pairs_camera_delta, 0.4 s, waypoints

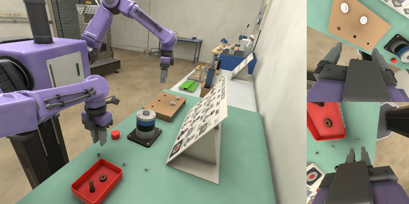R -201 143 593, -7 88 47, -92 -24 32, 22. L 60 -139 904, -7 88 46, -17 45 -88, 94. Base. Camera 488, 7 -88 -46

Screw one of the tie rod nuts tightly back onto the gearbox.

R: position x=-12 y=+55 z=+21 rotation rx=-0.9 ry=+4.8 rz=+2.5 | L: position x=+0 y=+0 z=+0 | base forward=+0 left=+0 turn_left=+0.0
